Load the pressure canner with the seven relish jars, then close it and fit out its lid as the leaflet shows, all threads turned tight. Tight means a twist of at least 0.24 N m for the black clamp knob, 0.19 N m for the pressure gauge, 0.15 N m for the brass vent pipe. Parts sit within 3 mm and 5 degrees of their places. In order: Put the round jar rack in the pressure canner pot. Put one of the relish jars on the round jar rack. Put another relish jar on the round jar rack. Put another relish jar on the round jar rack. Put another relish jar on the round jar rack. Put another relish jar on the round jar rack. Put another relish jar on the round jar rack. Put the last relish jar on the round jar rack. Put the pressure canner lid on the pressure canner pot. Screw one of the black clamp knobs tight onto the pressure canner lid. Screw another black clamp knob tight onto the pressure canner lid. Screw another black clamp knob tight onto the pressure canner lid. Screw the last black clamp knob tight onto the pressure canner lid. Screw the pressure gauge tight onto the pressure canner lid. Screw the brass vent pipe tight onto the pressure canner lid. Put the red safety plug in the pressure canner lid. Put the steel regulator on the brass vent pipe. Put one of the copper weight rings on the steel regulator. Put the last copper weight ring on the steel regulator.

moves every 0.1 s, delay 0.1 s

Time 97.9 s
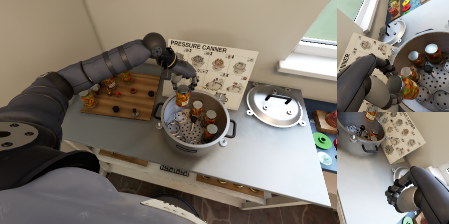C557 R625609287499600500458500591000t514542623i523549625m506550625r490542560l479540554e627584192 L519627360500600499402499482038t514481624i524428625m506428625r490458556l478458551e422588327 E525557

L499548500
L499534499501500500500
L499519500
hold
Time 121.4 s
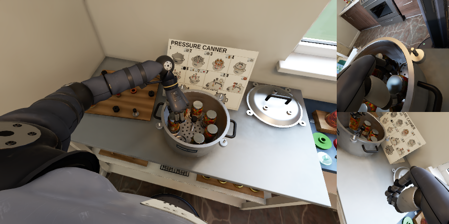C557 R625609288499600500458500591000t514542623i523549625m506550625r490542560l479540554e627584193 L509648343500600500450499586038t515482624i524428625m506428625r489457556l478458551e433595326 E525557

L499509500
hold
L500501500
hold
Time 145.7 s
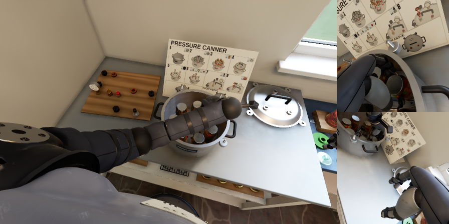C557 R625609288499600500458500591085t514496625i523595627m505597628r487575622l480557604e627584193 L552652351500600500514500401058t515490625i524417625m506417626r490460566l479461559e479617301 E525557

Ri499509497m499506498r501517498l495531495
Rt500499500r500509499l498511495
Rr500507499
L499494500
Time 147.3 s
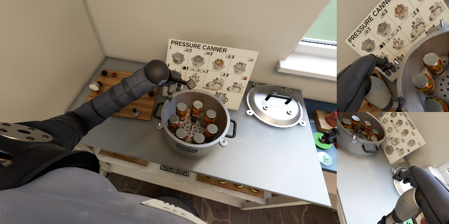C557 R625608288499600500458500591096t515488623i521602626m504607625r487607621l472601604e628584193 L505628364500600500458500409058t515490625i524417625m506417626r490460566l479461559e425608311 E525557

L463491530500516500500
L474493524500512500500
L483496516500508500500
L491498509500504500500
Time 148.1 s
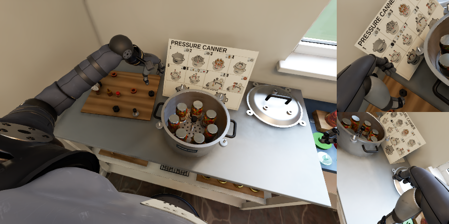C557 R625608288499600500458500591096t515488623i521602625m504607625r487607621l472601604e628584193 L486624378500600500435500424058t515490625i524417625m506417626r490460566l479461559e409596312 E525557

hold
L500501499
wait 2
L500500500
hold
B500500507
B500500520
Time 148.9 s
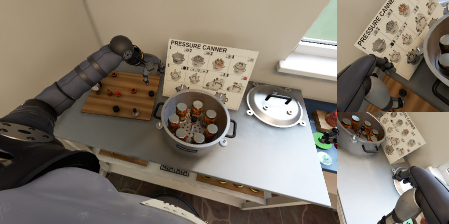C557 R625608288499600500458500591096t515488623i521602625m504607625r487607621l472602604e628584193 L486624378500600500435500424058t515490625i524417625m506417626r490460566l479461559e409596312 E525557

L499500500 B500500536
R498500502 B500500549
L497501501 B500500560
B500500568
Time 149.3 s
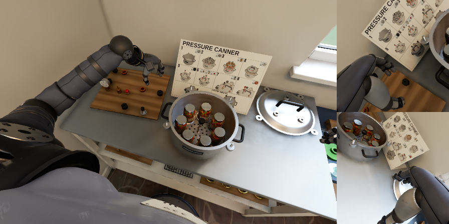C557 R624609288499600500458500591096t515488623i521602625m504607625r487607621l472602604e627584193 L486624378500600500435500424058t515490625i524417625m506417626r490460566l479461559e409596312 E525557

R499499500 B500500572
L499499499 B500500574
B500500572
B500500567
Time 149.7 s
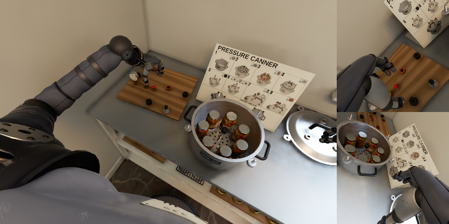C557 R624608288499600500458500591096t515488623i521602625m504607625r487607621l472602604e628584196 L486624378500600500435500424058t515490625i524417625m506417626r490460566l479461559e406595310 E525557

B500500558
L501500500 B500500548
R501500499 B500500534
L502500499 B500500519
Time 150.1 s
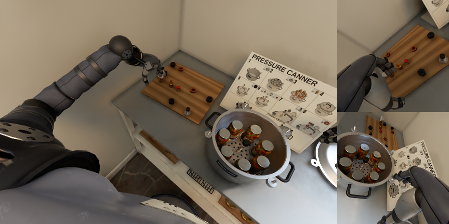C557 R624608288499600499458500591096t515488623i521602625m504607625r487607621l472602603e628584194 L486624378500600500435500424058t515490625i524417625m506417626r490460566l479461559e408596311 E525557

R502500498 L502499499
L503499499
hold
hold
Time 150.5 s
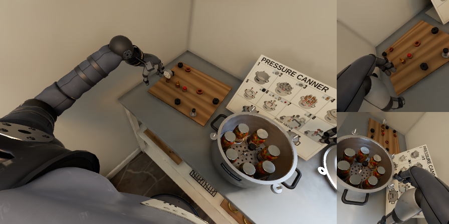C557 R625608288499600500458500591096t515488623i521602625m504607625r487607621l472602603e628584193 L486624378500600500435500424058t515490625i524417625m506417626r490460566l479461559e409596312 E525557

hold
hold
hold
E487499
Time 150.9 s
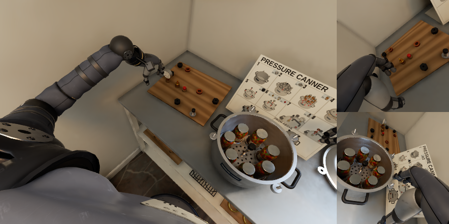C557 R625608288499600500458500591096t515488623i521602625m504607625r487607621l472603603e628584193 L487624378500600500435500424058t515490625i524417625m506417626r490460566l479461559e410596312 E525557

E461499
E427498
E395497
E372496
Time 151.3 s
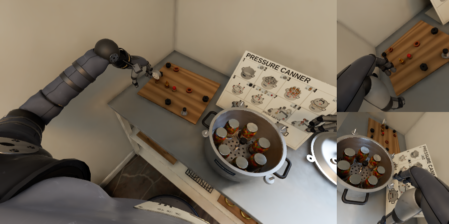C556 R613608309499600500442500581096t515488623i521602625m504607625r487607621l472603603e633584216 L461624373500600500449500414058t515490625i524417625m506417626r490460566l479461559e397596294 E515556

E362496
E368496
E388496
E420497
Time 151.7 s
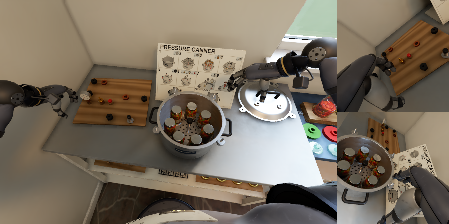C556 R564609352500600499410500544096t515488623i521603625m504607625r487607621l472603603e626584280 L399624335500600500497500400058t515490625i524417625m506417626r490460566l479461559e381596235 E486556

hold
hold
hold
hold
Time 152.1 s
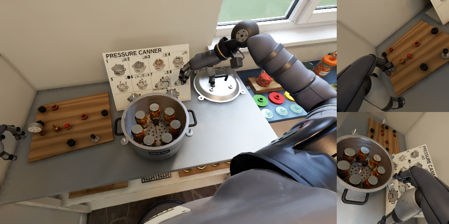C555 R530609364500600499402500518096t515488623i521603625m504607625r487607621l472603603e609584311 L376624303500600500524500403058t515490625i524417625m506417626r490460566l479461559e385596202 E471555

hold
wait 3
R504503505500502500500t500512501i500495500m500493500r500493500l500494503
R508507511500505501500t500517501i500489500m500487500r500487500l500490505
R514512519501510502500t500515501m500487501r500488500l500490505
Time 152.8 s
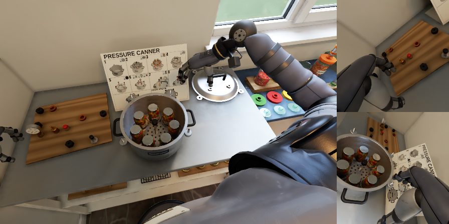C555 R530610365500600499402500519091t515495624i521598626m504603625r487603622l472599605e608584312 L375624302500600500525500403058t515490625i524417625m506417626r490460566l479461559e385596201 E470555

R519517527501513503500t500513500i500494498m500487500r500488500l500489503
R526523536501517504500t500514500i500492499m500488500r500488500l500489501
R530527542502521504500t500513500i500488500m500488500r500488500l500487500
R533529545503523504500t500511500i500487500m500488500r500488500l500489500
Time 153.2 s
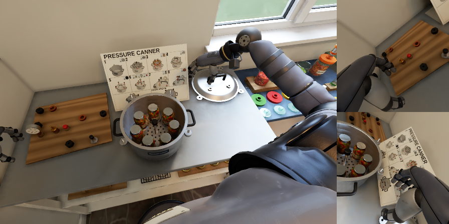C555 R540619380494600502410494544054t515515624i521584625m504584625r487584621l472581609e609589307 L375624302500600500525500403058t515490625i524417625m506417626r490460566l479461559e385596201 E470555

R533529547504523504500t500503500i500488500m500488500r500488500l500495500
R533530548504523503500t500501500i500495500m500495500r500495500l500497500
R533529548504523503500t500502500i500495500m500496500r500495500
R533530547504523503500m500498500
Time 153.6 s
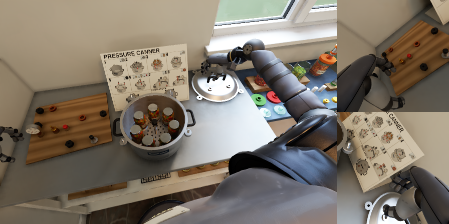C555 R552630398490599508427488567040t515519624i521574625m504574625r487575622l472575609e606593307 L375624302500600500525500403058t515490625i524417625m506417626r490460566l479461559e385596201 E470555

R532530547505523503500
R531529546505523502500t501510498i500494499m500496499
R530527544505522501500t501504500i500498500m500499500
R525522538505519501500t500499500i500501500
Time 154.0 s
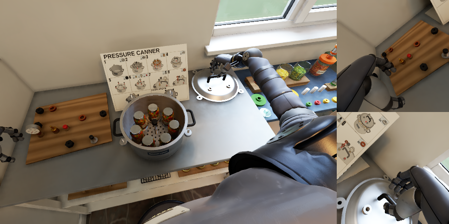C555 R568644420490598518457480588027t515527623i521568625m504570625r487572622l472574609e594599313 L375624302500600500525500403058t515490625i524417625m506417626r490460566l479461559e385596201 E470555

R520519531504515500500
R514514522503511500500m500501500
R508510513503507500500
R503505506
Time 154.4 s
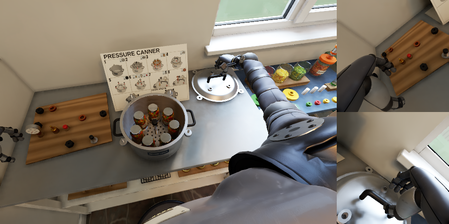C555 R574651430493597523473476593034t515523624i521571625m504571625r487572622l472574609e587600319 L375624302500600500525500403058t515490625i524417625m506417626r490460566l479461559e385596201 E470555

hold
hold
hold
R498507500
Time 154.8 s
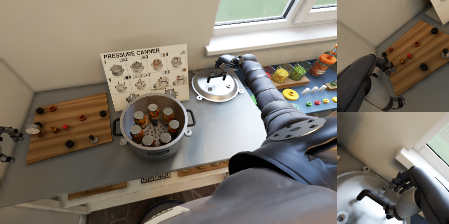C555 R574651431493597524473475593034t515523624i521571625m504571625r487572622l472574609e586600319 L375624302500600500525500403058t515490625i524417625m506417626r490460566l479461559e385596201 E470555

R496515500
R496520500
R498521500
R499519500
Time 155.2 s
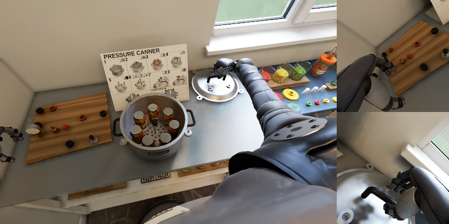C555 R573657431493597524473475593034t515522624i521571625m504571625r487572622l472574609e584601320 L375624302500600500525500403058t515490625i524417625m506417626r490460566l479461559e385596201 E470555

R500516500
R501509500
hold
hold
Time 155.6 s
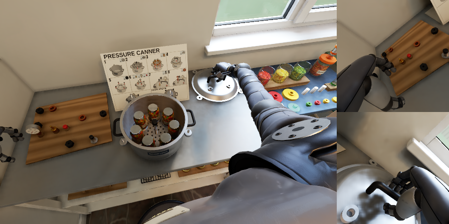C555 R573663431493597524473475593034t515522624i521571625m504571625r487572622l472574609e580601322 L375624302500600500525500403058t515490625i524417625m506417626r490460566l479461559e385596201 E470555

hold
Rt500504500i500496500m500495500r500495500l500495500
hold
Rt500504500i500496500m500495500r500495500l500495500
Rt500503500i500496500m500495500r500495500l501495500
Rt500503500i500496500m500495500r500495500l501495500
